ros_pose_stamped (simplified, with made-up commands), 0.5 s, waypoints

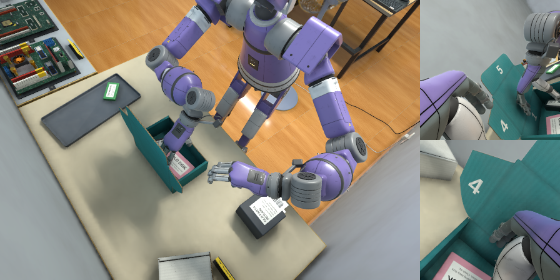R 507 59 110, 0 0 -100, 100 -1 0, 91, tips 15 -6 124, 21 99 126, 4 100 125, -12 100 122. L 516 255 250, 20 -42 -88, -38 80 -47, 61, tips 15 -9 124, 21 -85 126, 4 -85 125, -13 -85 122. Base. Camera 799 361 960, -42 -27 -87, -68 73 10
right_pose: {position: {x: 0.5072, y: 0.0587, z: 0.1098}, orientation: {x: -0.709, y: -0.705, z: -0.001, w: 0.000}}
right_gripper: {position: 0.0906}
right_thumb: {thumb_x: 0.0145, thumb_y: -0.0062, thumb_z: 0.1245}
right_index: {index_x: 0.0205, index_y: 0.0991, index_z: 0.1258}
right_middle: {middle_x: 0.0038, middle_y: 0.0996, middle_z: 0.1255}
right_ring: {ring_x: -0.0124, ring_y: 0.1002, ring_z: 0.1218}
left_pose: {position: {x: 0.5160, y: 0.2547, z: 0.2505}, orientation: {x: -0.214, y: 0.946, z: -0.235, w: 0.054}}
left_gripper: {position: 0.0606}
left_thumb: {thumb_x: 0.0151, thumb_y: -0.0091, thumb_z: 0.1244}
left_index: {index_x: 0.0207, index_y: -0.0847, index_z: 0.1256}
left_middle: {middle_x: 0.0040, middle_y: -0.0848, middle_z: 0.1252}
left_ring: {ring_x: -0.0129, ring_y: -0.0848, ring_z: 0.1220}
base: {forward: 0.0000, left: 0.0000, turn_left: 0.000}

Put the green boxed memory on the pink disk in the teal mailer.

right_pose: {position: {x: 0.4743, y: -0.0372, z: 0.1299}, orientation: {x: -0.736, y: -0.677, z: 0.000, w: 0.001}}
right_gripper: {position: 0.0621}
right_thumb: {thumb_x: 0.0152, thumb_y: 0.0095, thumb_z: 0.1254}
right_index: {index_x: 0.0210, index_y: 0.0882, index_z: 0.1265}
right_middle: {middle_x: 0.0038, middle_y: 0.0895, middle_z: 0.1255}
right_ring: {ring_x: -0.0123, ring_y: 0.0899, ring_z: 0.1218}
left_pose: {position: {x: 0.5162, y: 0.2550, z: 0.2505}, orientation: {x: -0.214, y: 0.947, z: -0.235, w: 0.055}}
left_gripper: {position: 0.0609}
left_thumb: {thumb_x: 0.0151, thumb_y: -0.0089, thumb_z: 0.1243}
left_index: {index_x: 0.0207, index_y: -0.0849, index_z: 0.1256}
left_middle: {middle_x: 0.0040, middle_y: -0.0844, middle_z: 0.1253}
left_ring: {ring_x: -0.0129, ring_y: -0.0850, ring_z: 0.1220}
base: {forward: 0.0001, left: 0.0000, turn_left: 0.000}
